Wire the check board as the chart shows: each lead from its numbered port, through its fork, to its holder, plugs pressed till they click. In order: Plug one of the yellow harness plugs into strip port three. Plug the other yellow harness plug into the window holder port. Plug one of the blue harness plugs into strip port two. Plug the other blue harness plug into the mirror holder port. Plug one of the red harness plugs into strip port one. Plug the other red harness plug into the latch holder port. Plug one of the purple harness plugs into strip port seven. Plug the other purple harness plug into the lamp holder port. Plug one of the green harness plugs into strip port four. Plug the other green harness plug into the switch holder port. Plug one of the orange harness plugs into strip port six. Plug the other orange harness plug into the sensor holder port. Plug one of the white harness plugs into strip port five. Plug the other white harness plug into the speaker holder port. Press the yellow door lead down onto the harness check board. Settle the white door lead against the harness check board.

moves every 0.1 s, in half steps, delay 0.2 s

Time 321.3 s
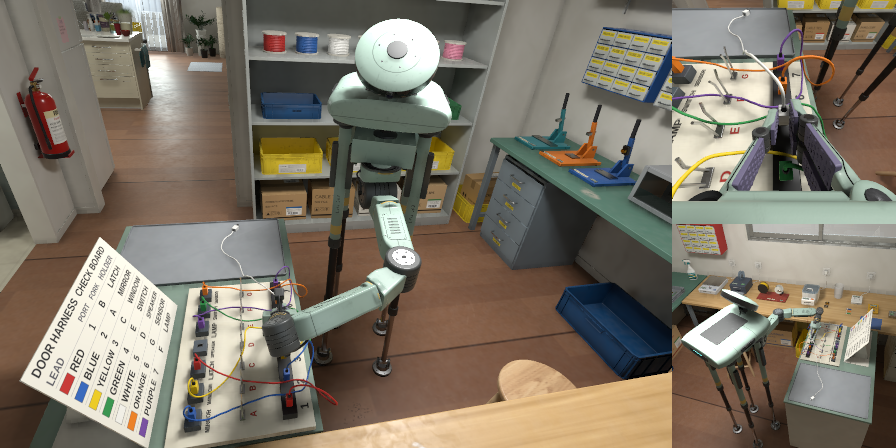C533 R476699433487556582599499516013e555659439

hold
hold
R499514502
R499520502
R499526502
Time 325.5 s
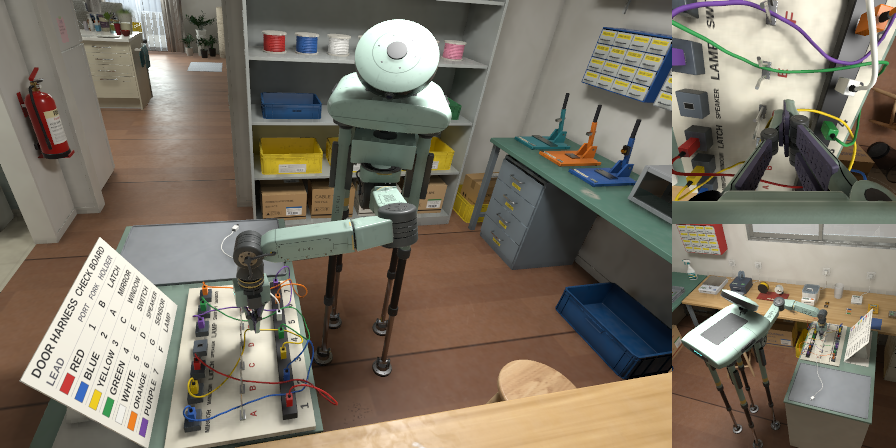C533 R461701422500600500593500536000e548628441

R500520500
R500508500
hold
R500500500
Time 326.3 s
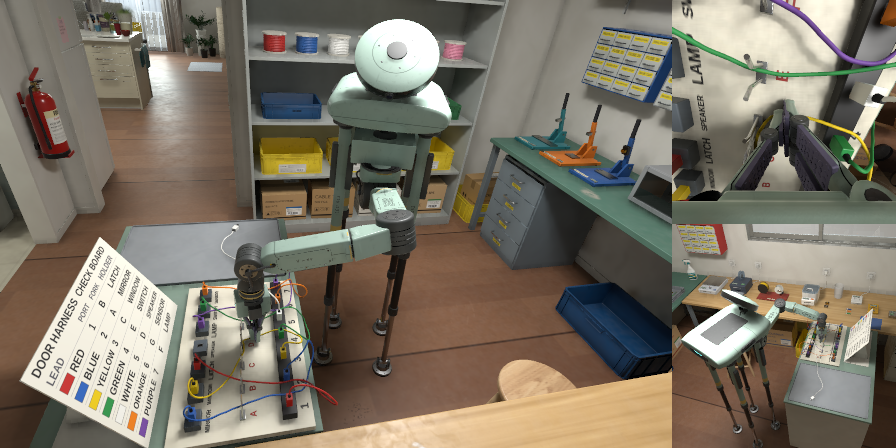C533 R460707422500600500593500536000e548629440

R499406504498496499520e499446514
R493402522497484498500e493454512
R482408545497470495535e485470509
R475432570495456493500e469488504
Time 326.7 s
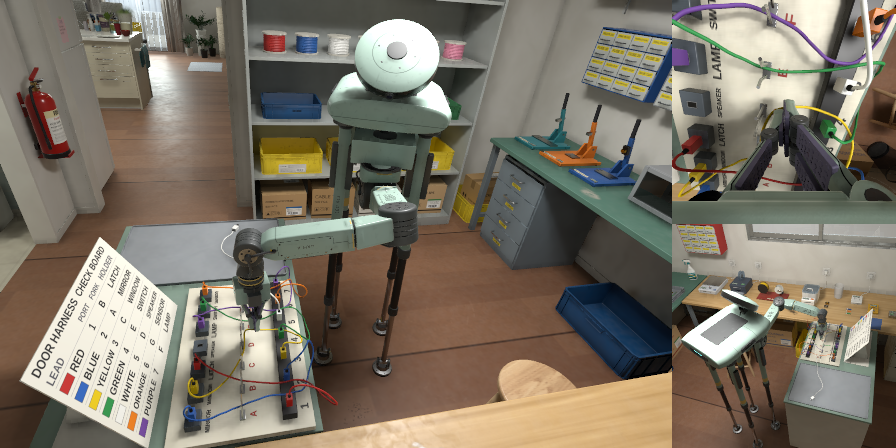C533 R460691423500600499592500539000e548621443

R469450590493444489525e455480508
R463476608494438488500e439492506
R458494620494434488500e425496507
R459510623496432486500
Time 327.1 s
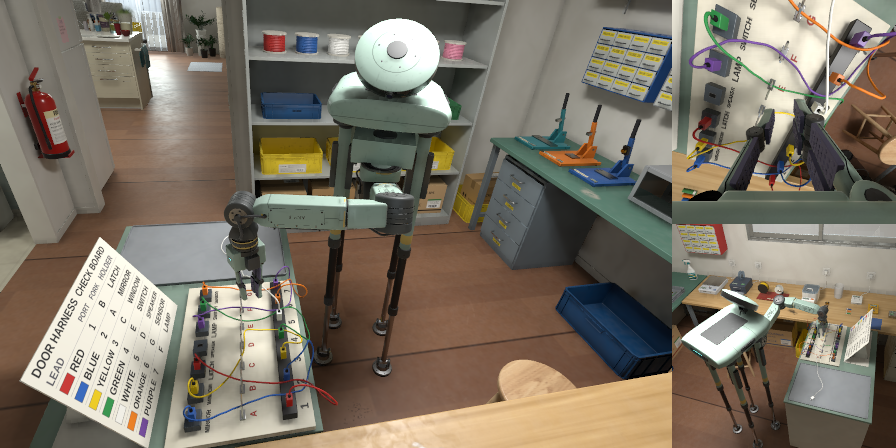C533 R455677439506600496574498567033e540617444

R459512623497432485500
R461512620498434486500
R458512620502434488500
R457512622504434488500e418524519
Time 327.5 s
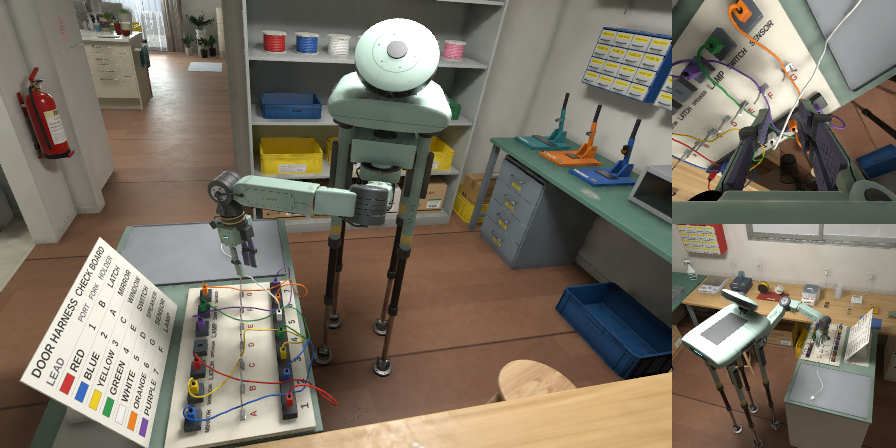C533 R446679465518598498533496594036e522615448

R458512625506432487500e420532521
R459514623506434487500
R458512625507432488500
R458510625509434489500
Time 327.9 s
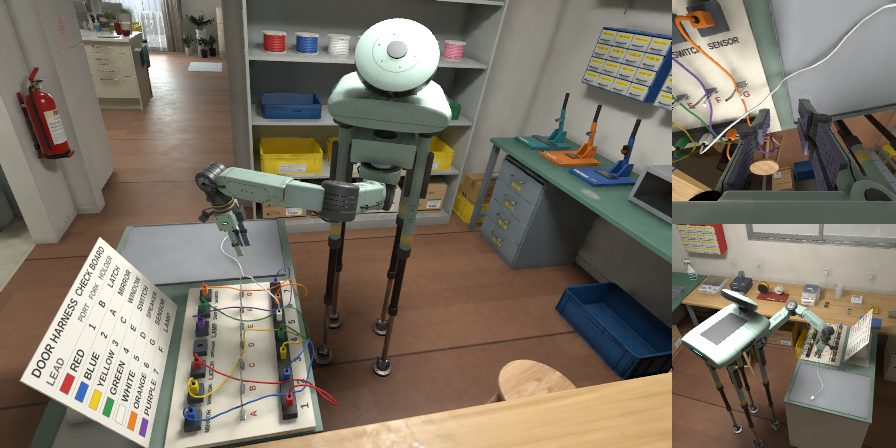C533 R438682490525596511485493599036e505618454

R456512626510432490500
R456512623511434493500
R457514622512434494500
R456518623514434496500
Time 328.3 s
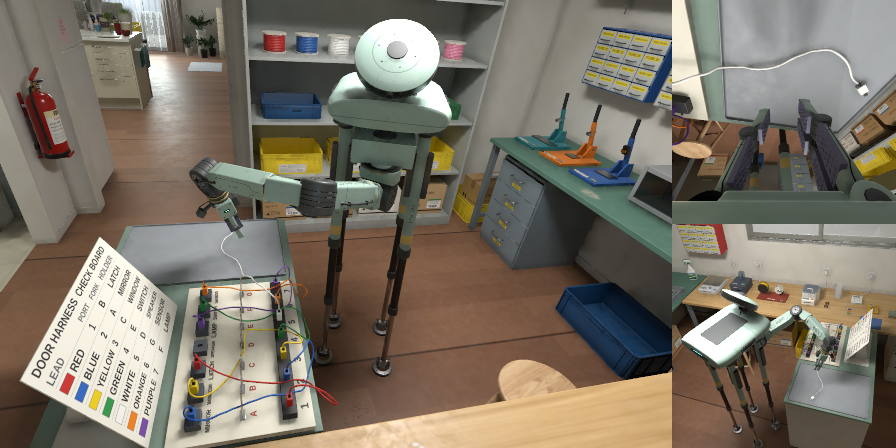C533 R429684517524593528441491580036e494619461

R455526618514436498500
R461542604513442500500
R467554586512452502500
R478550557509468502500
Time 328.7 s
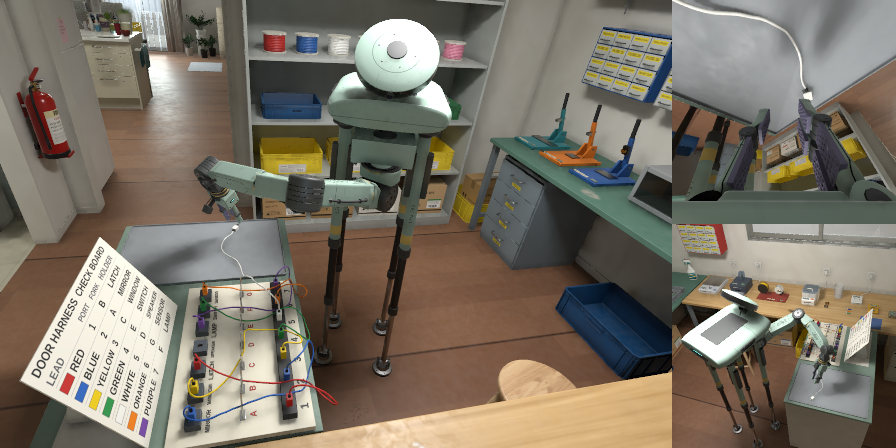C533 R420689543510589544411489544036e487621466

R488538531506480502500
R493522512
hold
hold
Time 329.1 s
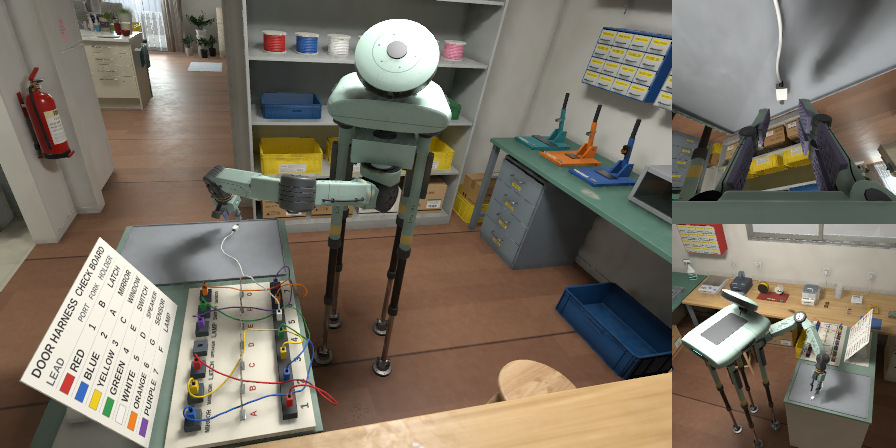C533 R416698554501587550404487524036e484623468

hold
R500514500
R502530501
R502540501
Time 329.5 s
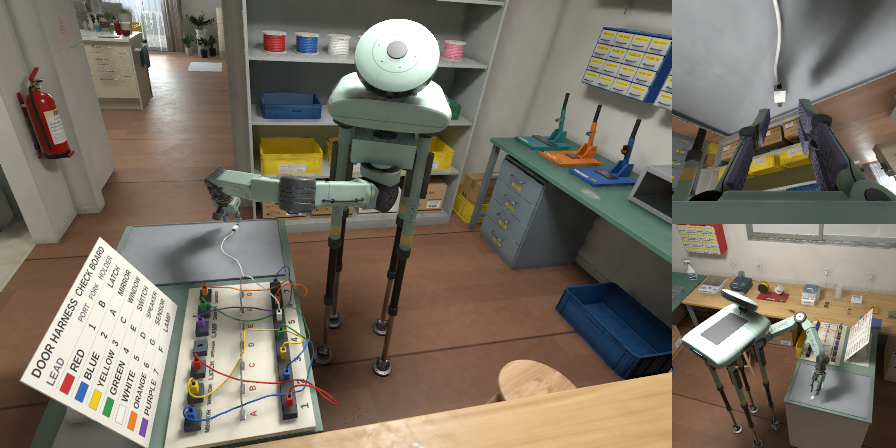C533 R416699554500587550404486524036e484624468

R503542500502502501500
R501536498
R500530500500500500500
R500516500
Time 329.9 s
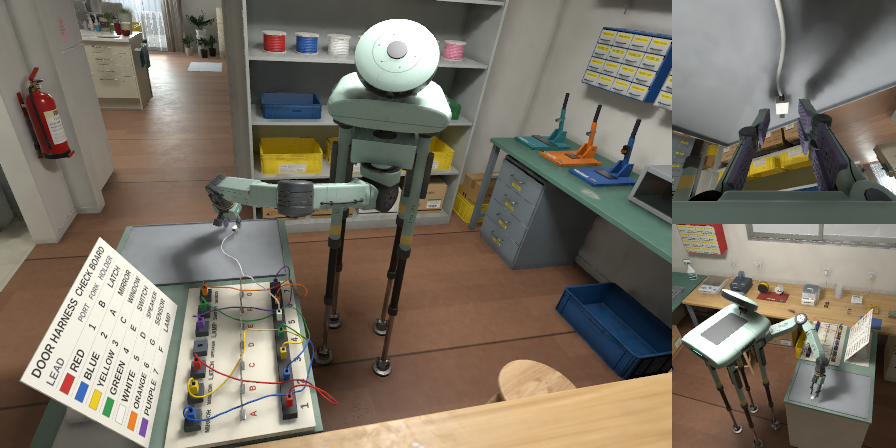C533 R416707554500586550404486524036e483628467

R500506500
hold
R500500500500500500464
hold
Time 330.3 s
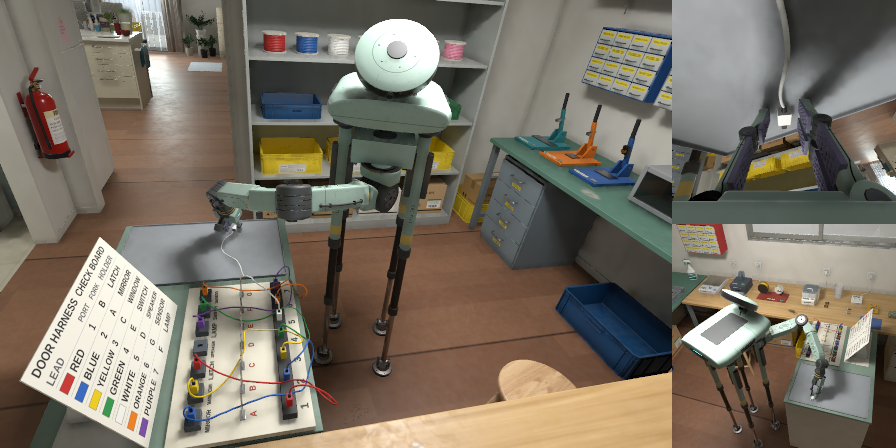C533 R416710554500587550404486524036e482629468

hold
hold
hold
hold
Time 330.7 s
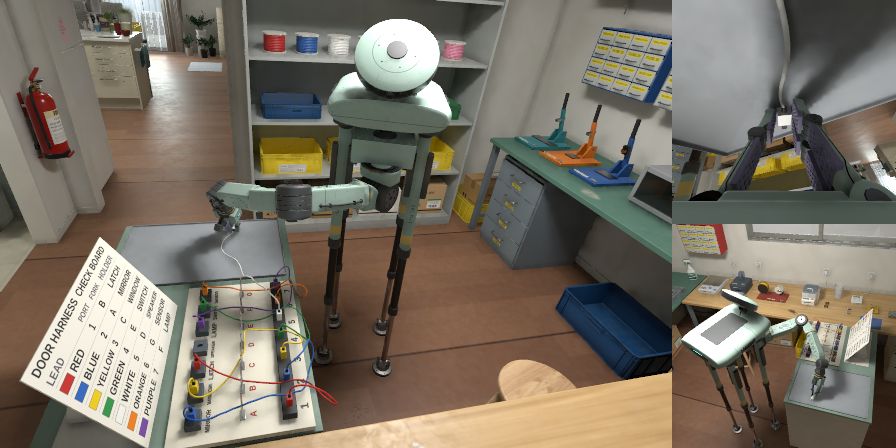C533 R416710554500586550404486524018e482629468

hold
hold
hold
hold
hold
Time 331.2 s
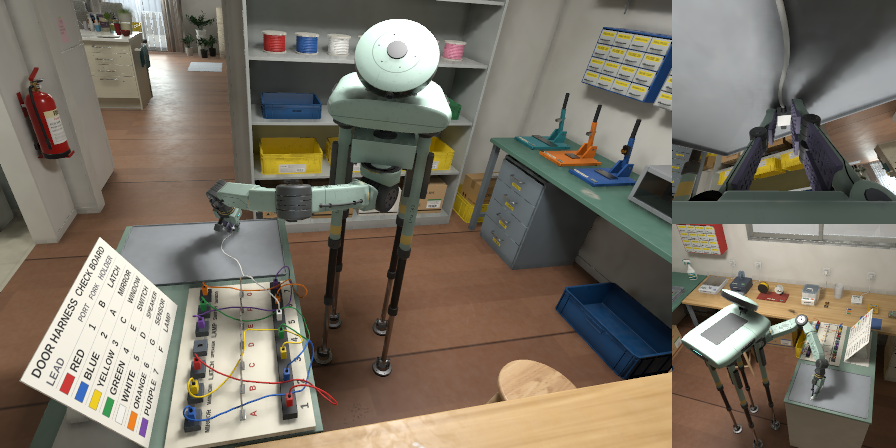C533 R416710554500587550404486524017e482629468

hold
R500482500
R500460500499500502500
R502428497492498504500
R509406492485496503500e520444503
R516388487476494504500e522458497
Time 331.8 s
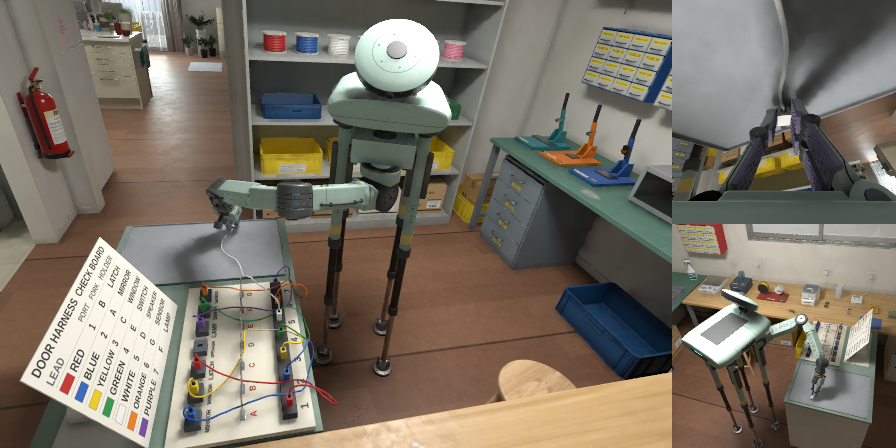C533 R416704554499587549404486524017e484623468

R524380483472492506500e523470493
R533376480482490506500e530494475
R543380481500490503500e547492463
R554382477520488501500
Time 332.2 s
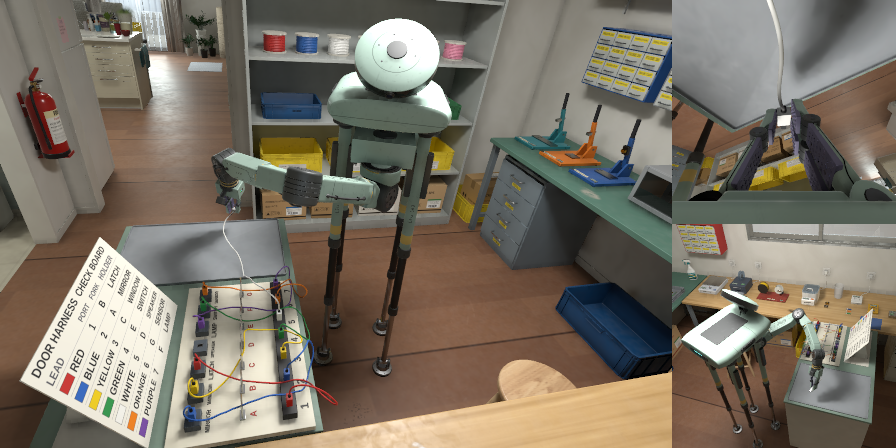C533 R420680551493594534404485521017e490616466

R562386480531488499500
R565386480537488501500
R563386478539490503500
R563388478539492503500e580536451
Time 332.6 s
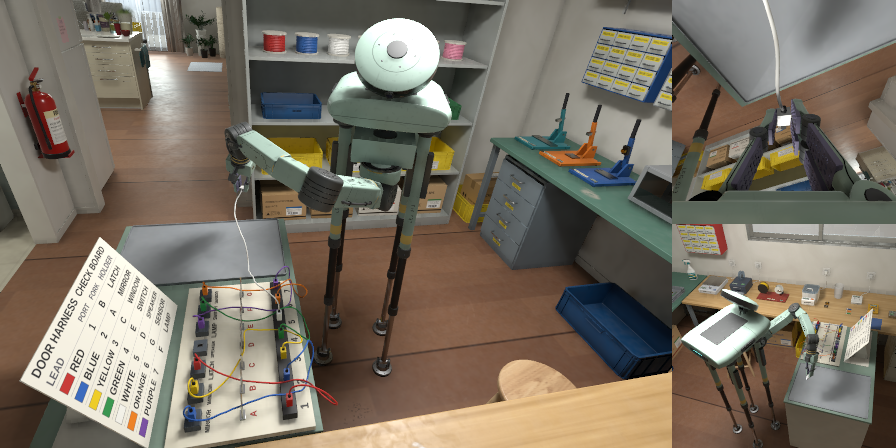C533 R432656547487588546402481510017e507615454

R565386480540492504500e576544456
R567386477539490505500e578546460
R568392472538488507500
R575402463534486509500
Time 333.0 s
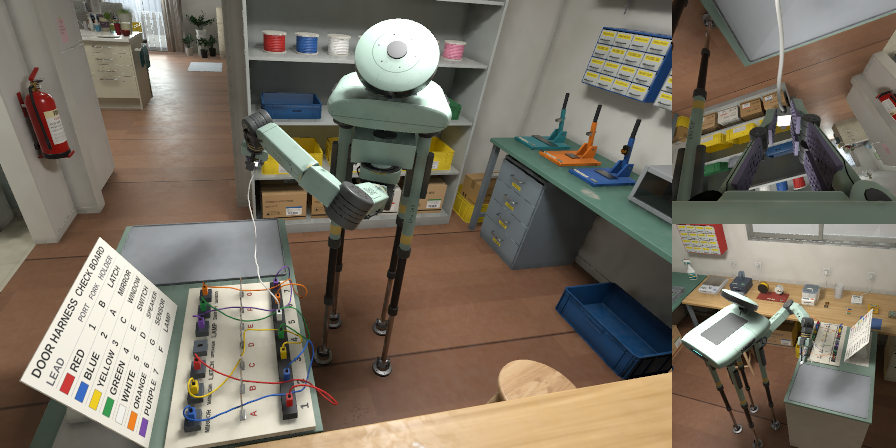C533 R446632542480572567403476497017e524622445

R585414450529482508500
R590434438521478506500e620544483
R596452428515474504500e632544495
R600470419508470503500e642546508
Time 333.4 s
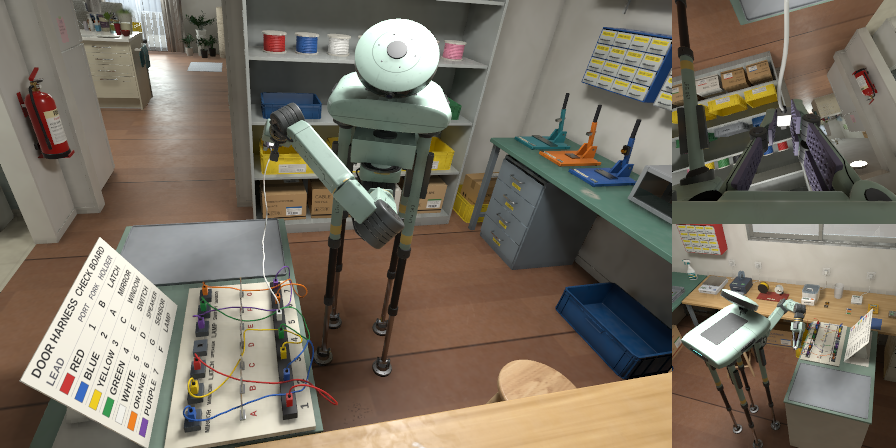C533 R462613533467554577406472479017e546629440

R600484416503468500500e640548519
R601490414500466500500e639546534
R598492415500466500500e625546542
R600496413500466497500e616546551
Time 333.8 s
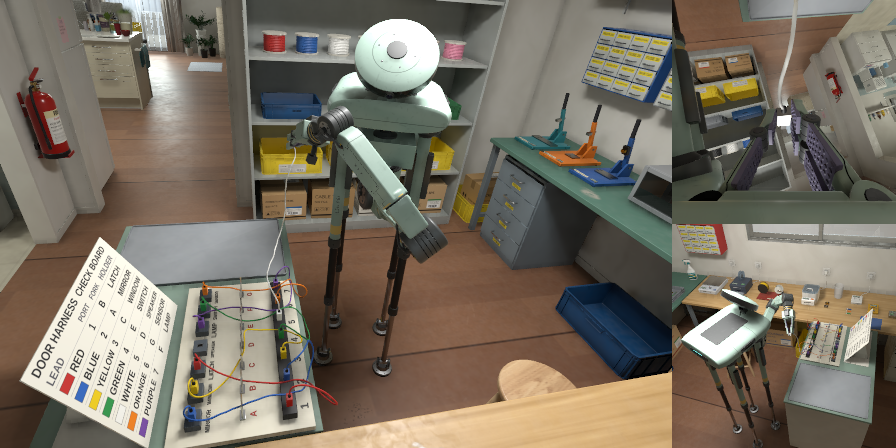C533 R483607516449550570414472457017e576639444

R600502416501468496500e605546558
R600506416499468494500e595544560
R603512415498466493500e586542565
R602520420497466490500e574542564
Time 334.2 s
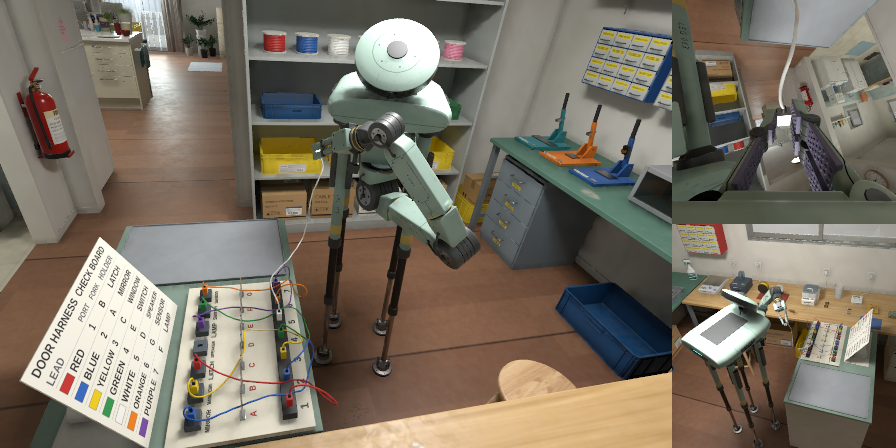C533 R503607498433551555427473437017e600649455

R602526420499466489500e571532571
R602532420500466487500e577520586
R602536423501468486500e584496610
R602544425504468482500e581488620
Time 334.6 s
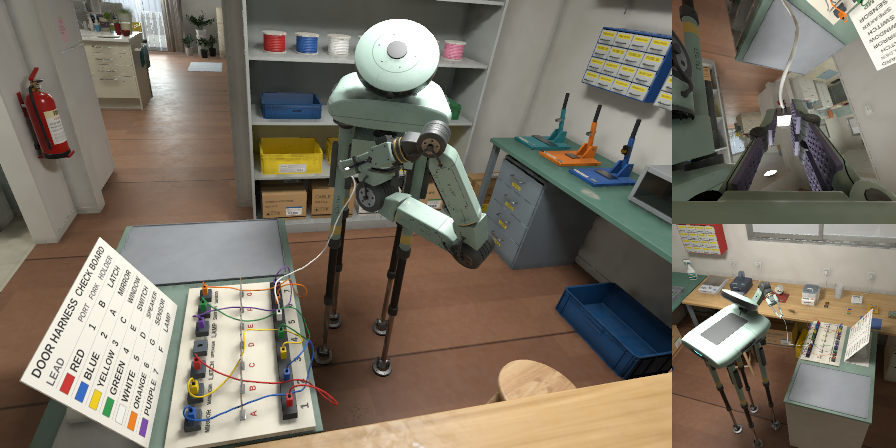C533 R524611481425555537443476421017e615657471

R604548427504468482500e561486607
R603556428503468480500e549486600
R600558429505470478500e544462606
R599562433507470478500
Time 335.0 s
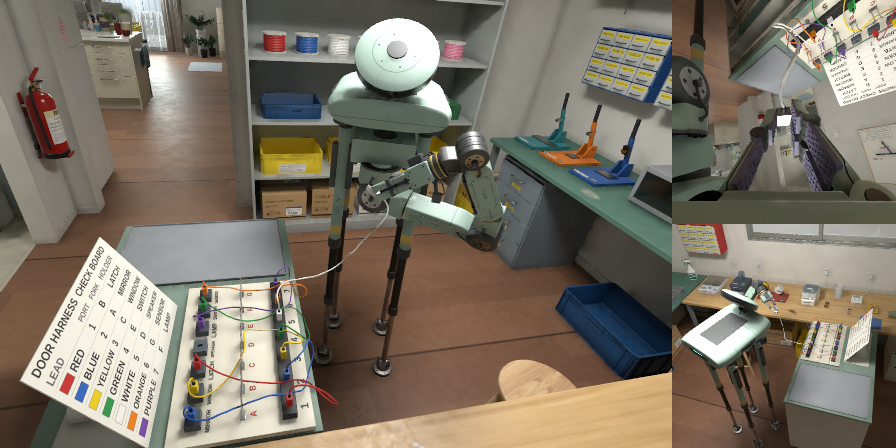C533 R546621466425563521460484410017e629655493

R599564436509470479500e526442600
R599568433509472479500e518422593
R602566435509472479500e507422572
R599566436509472479500e499438543
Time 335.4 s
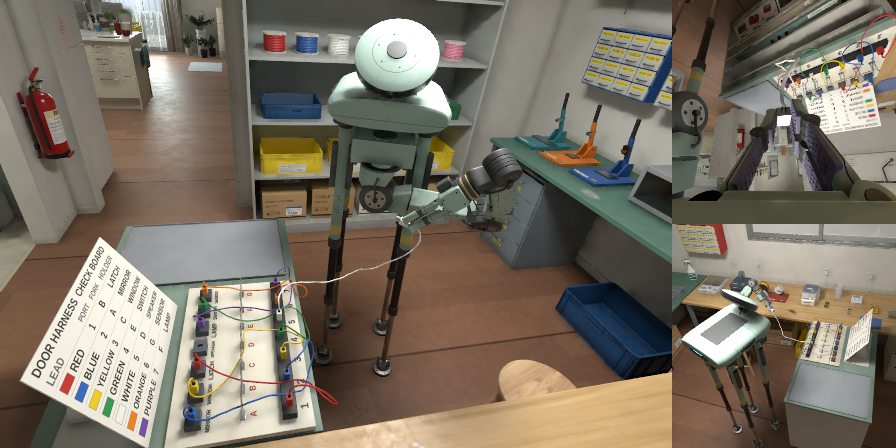C533 R566634452432573511478494403017e635643512

R602568433511472480500e496454518
R599566436512474482500e494466495
R598566437512474482500e491462485
R594562439512476482500e490468474
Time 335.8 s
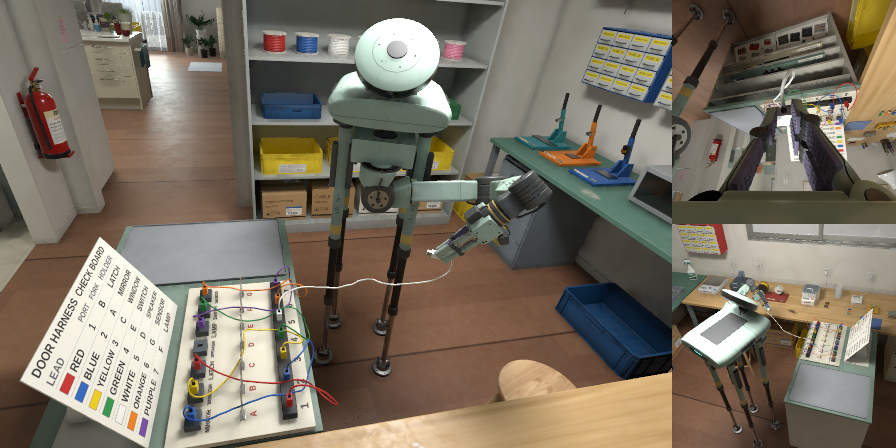C533 R586647438441581505497504400017e634633516

R583554446512478484500
R564544458510484487500
R545532472506490492500
R524518486502494494500
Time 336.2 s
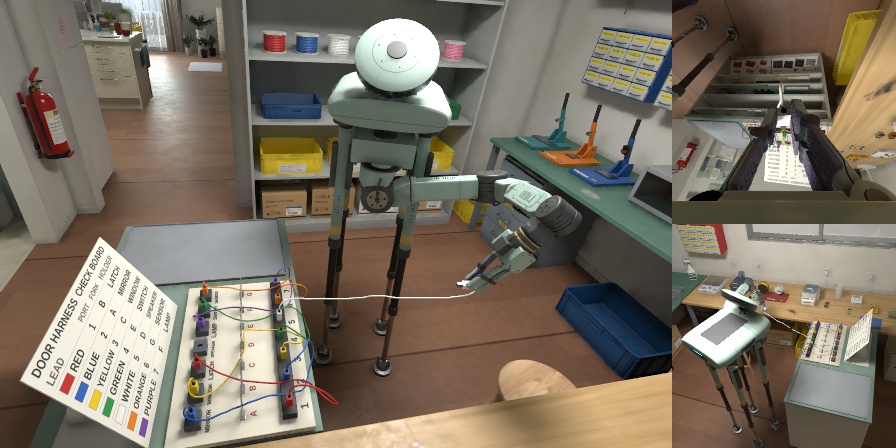C533 R604659427449586504514513402017e632630510

hold
hold
hold
hold
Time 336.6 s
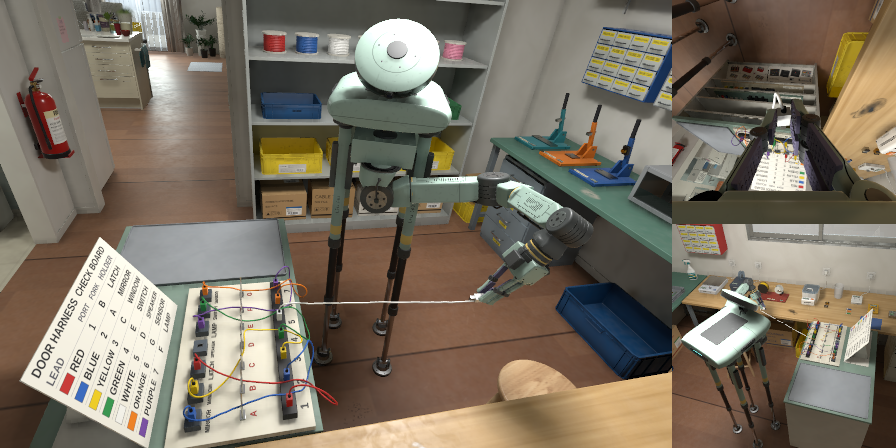C533 R608662424452588504518514403017e632630509

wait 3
R483502505500504497500
R463504509499506492500
R435508515500512484500
R411510522501516480500
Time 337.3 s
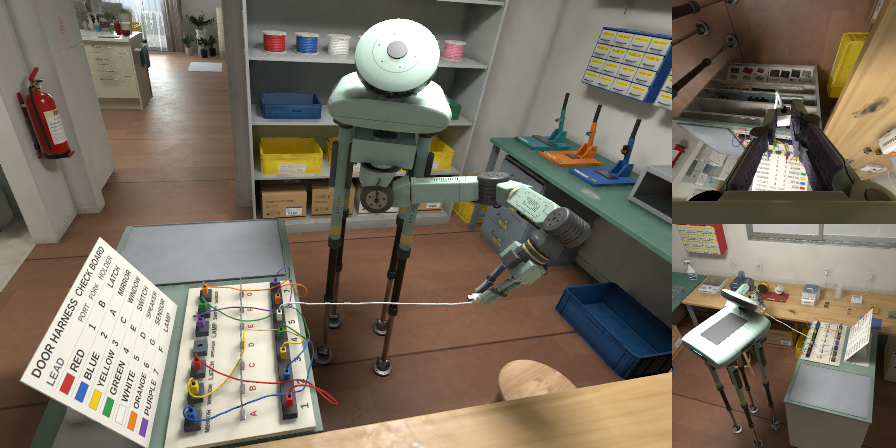C533 R605662425454589505516513402017e632629510

R392514527500518477500
R384514528497520475500
R379514527495520473500e481462472
R376514527497520475500e475460460
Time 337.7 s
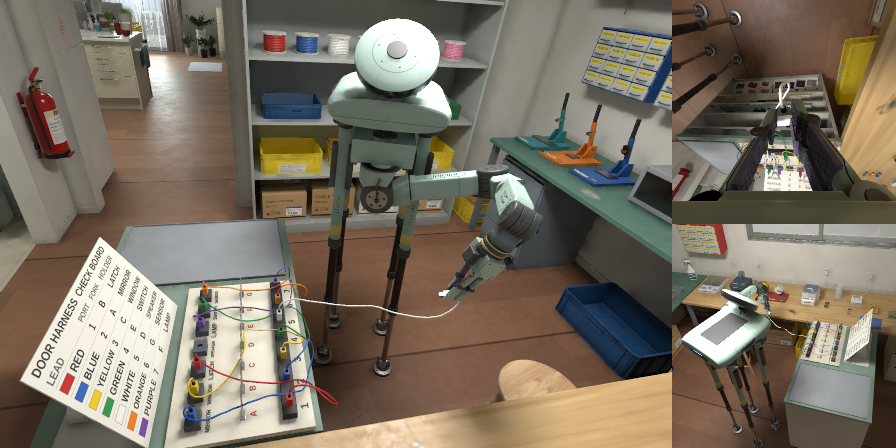C533 R584665430471595509505511401017e630622509

R375514529495520473500e474480439
R380514530494520475500e469486427
R379516527494520475500e457480415
R379516527494520475500e443482401
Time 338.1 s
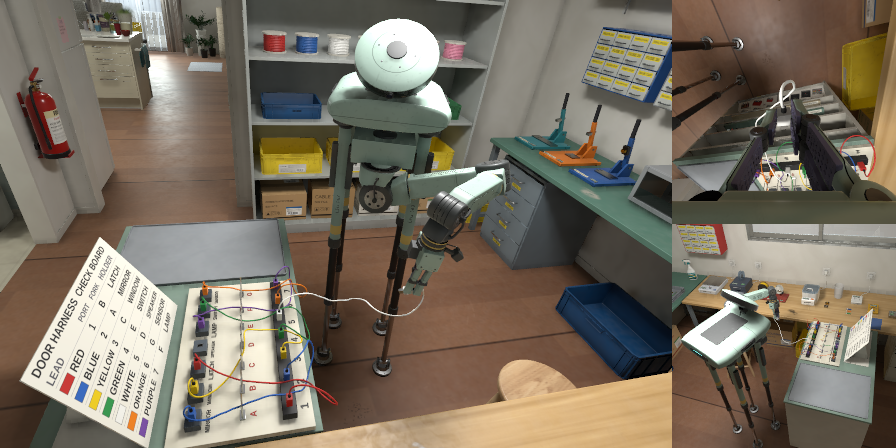C533 R557668436492599508492507401017e624616497

R379514527491520475500e427478396
R378514528491520475500e411486386
R379514527490520477500e395484391
R377516523489524479500e377480400
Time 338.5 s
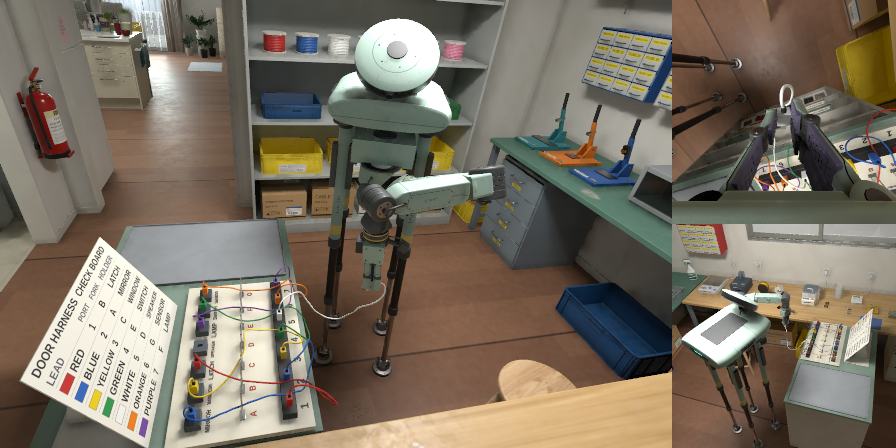C533 R532671442513599502479504402017e608611475

R374514520489532481500e369500401
R377514517490538487500e367508417
R375518513492546491500e367506436
R375518506492556494500e376504453
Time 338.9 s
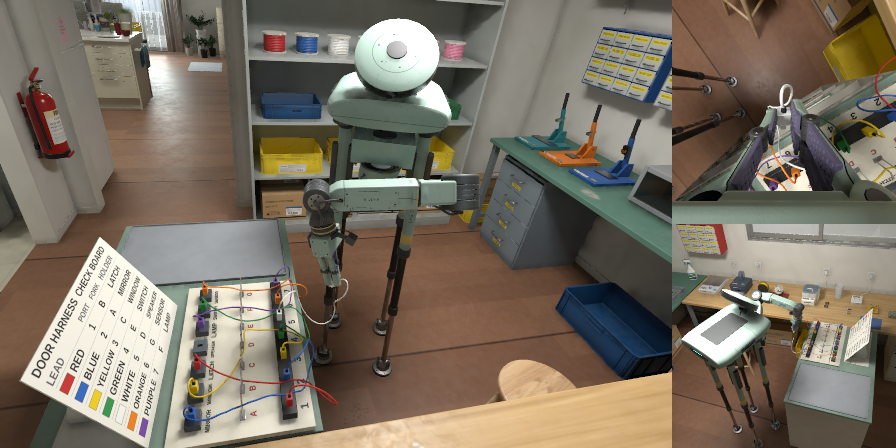C533 R506675447525596490458502409017e581610454

R389516499496562502500
R401516493501566506500
R415514489507566508500
R424512486509568507500
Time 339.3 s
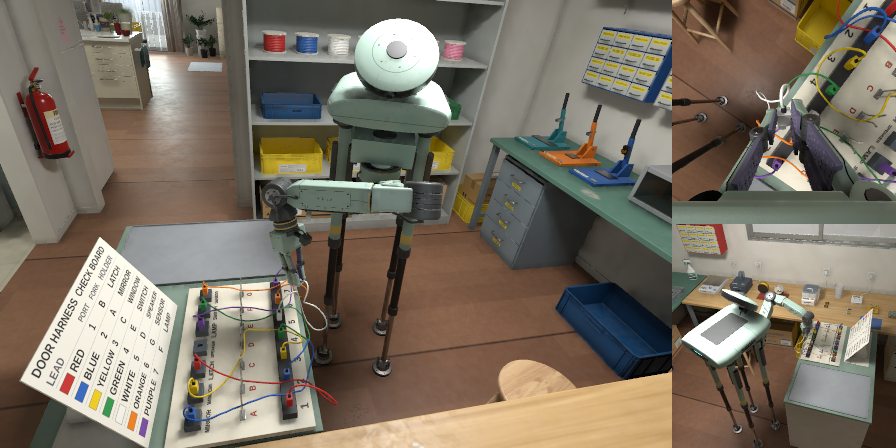C533 R482678447520595477424500434017e559613447

R431512484509566507500
R435512482511568506500
R449510477509568505500
R469508475506566502500
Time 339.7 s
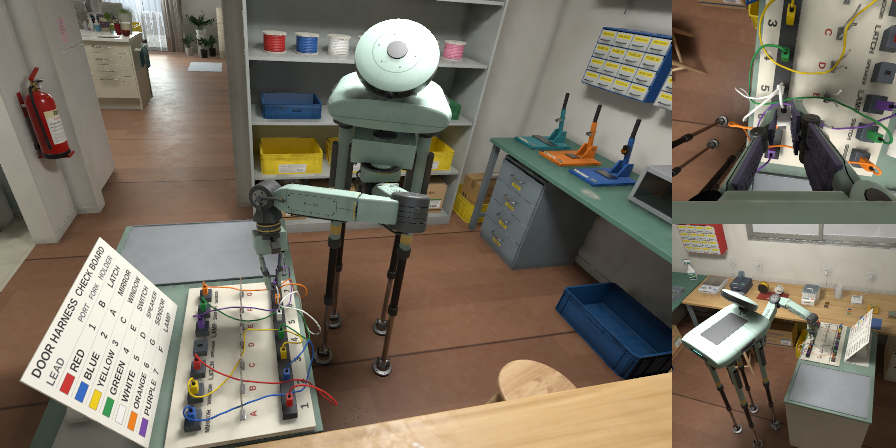C533 R467681445506597478403501477017e552620443

R489506469503566502500
R500506464502566501500
R507506462502568501500
R509506463499566502500
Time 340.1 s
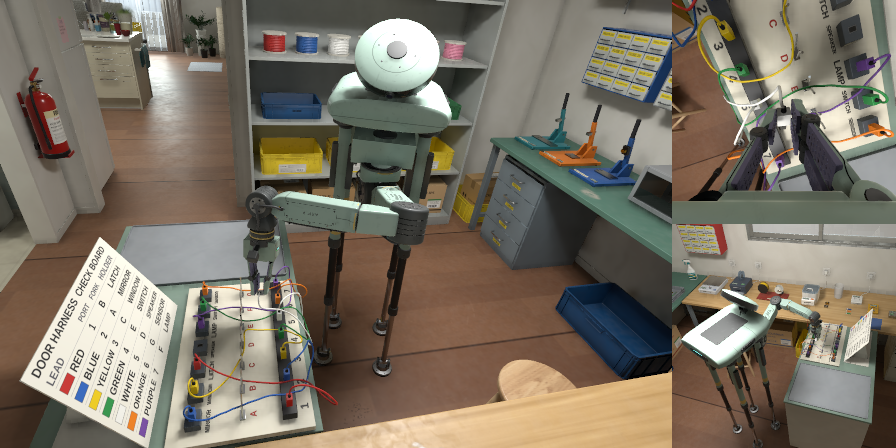C533 R463683439495598482403500526017e556626442

R509506466499566502500e535536497
R509506466500566500500
R509506463500566500500
R507506465499566502500
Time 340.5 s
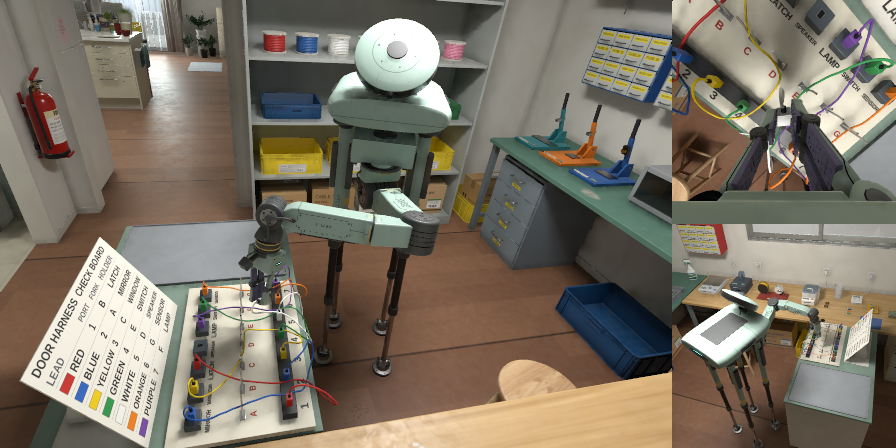C533 R464684431487598486427499568017e563633441

R508506468499564502500
R508504471500560500500
R507504478500544500500
R505502484498530499500
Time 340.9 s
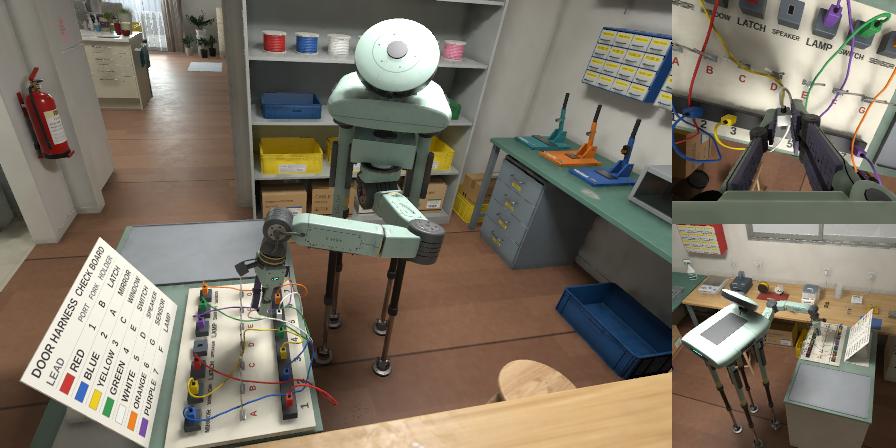C533 R466685424481598494465499594017e566638441

R502502491498516499500
hold
R499500502
hold
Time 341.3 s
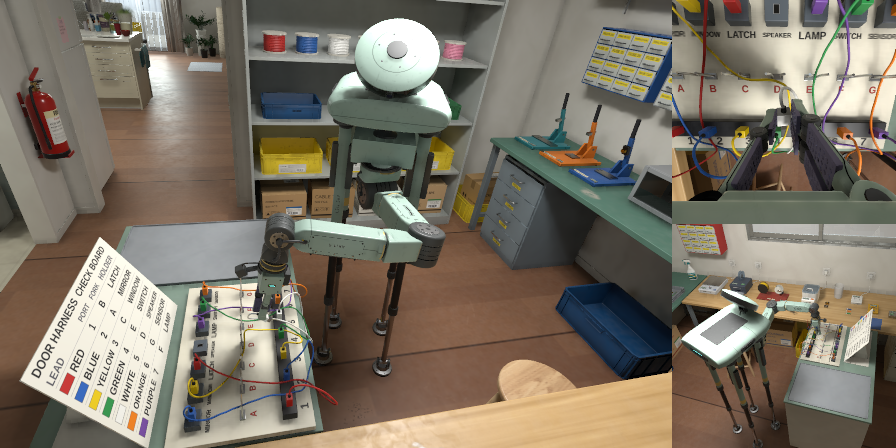C533 R467685422481598496478500598017e566639441

hold
hold
R504500482
R505500465
R500500452
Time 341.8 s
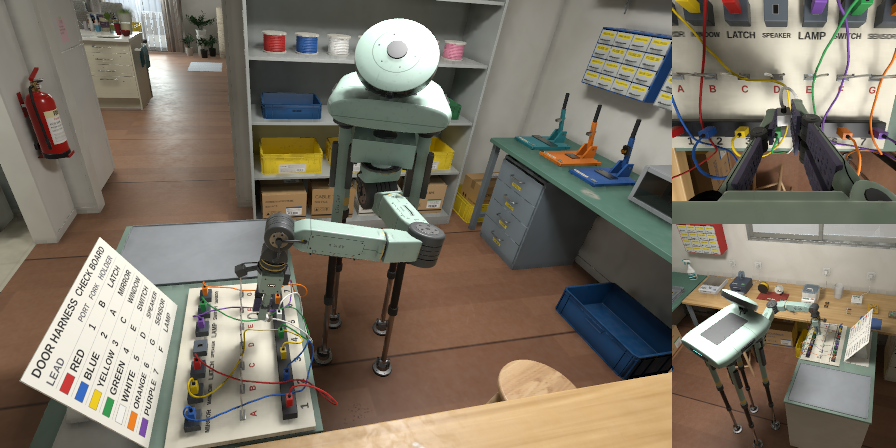C533 R467685422481598496478500598017e566639441

R490500451
R467500461499500502500
R446500475
R433500485499500502500
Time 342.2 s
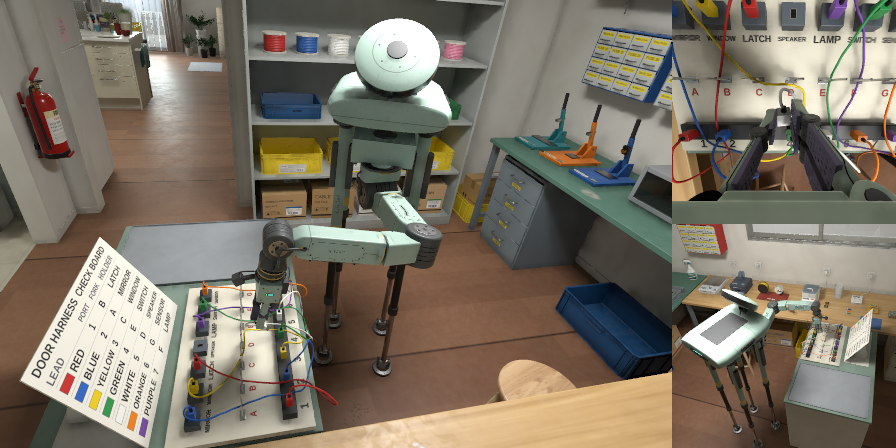C533 R466685412481598497478499598017e561639440

R434500486
R437504486
R437508486
R450526489498500496500
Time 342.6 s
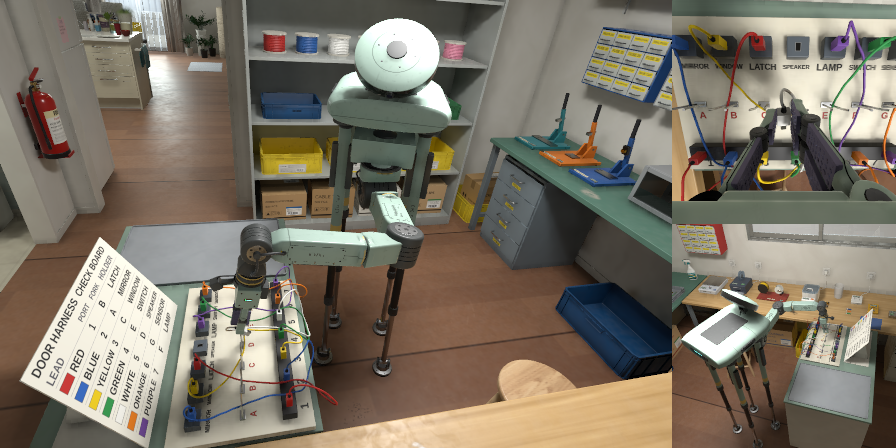C533 R452685409481598497478499598017e547639438

R468542492500500490500
R477554494502500488500
R481554495502500488500
R484548498502500488500
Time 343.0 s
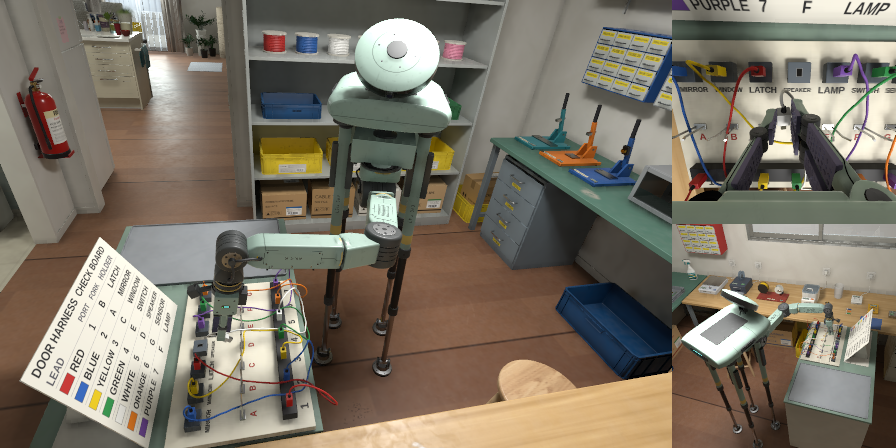C533 R443692407485599497478499598017e535641439

R488538498502500491500
R493520499501500496500
R498508499
hold
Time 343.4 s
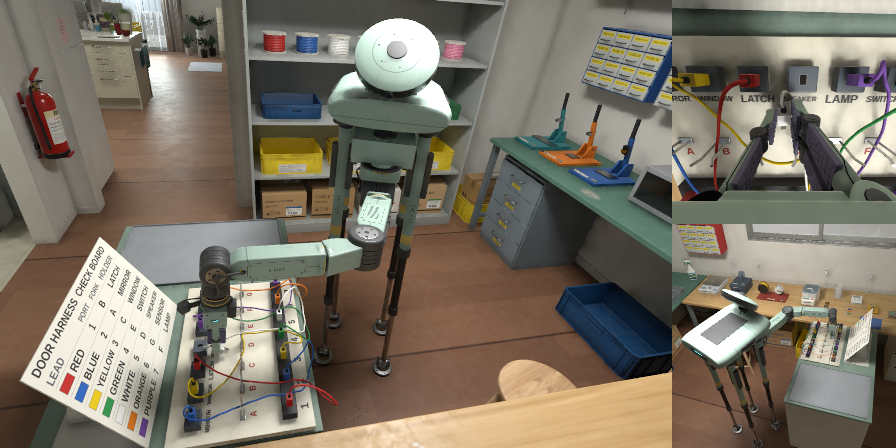C533 R440701406493600499479499598017e528644440

hold
R499496502497500510500
R500492503495502522500
R502486507492502539500
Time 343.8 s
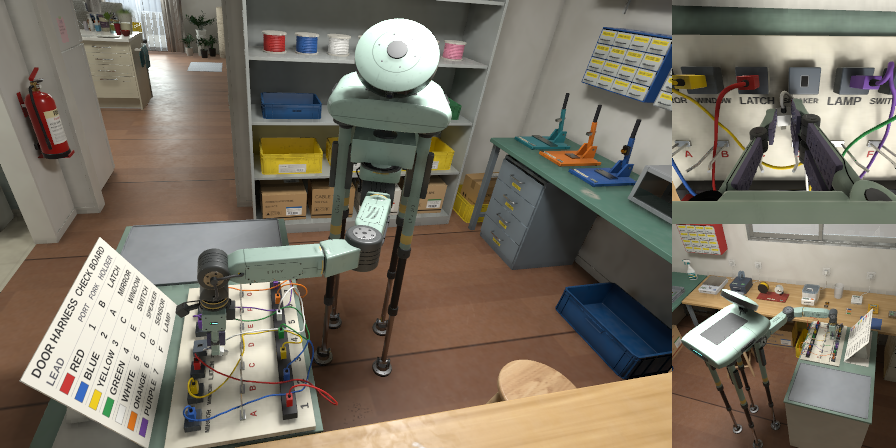C533 R439701406492600499479500598017e530644439

R501482508491504554500
R501480511489506563500e630572503
R497476513488506567500
R484478513491508567500
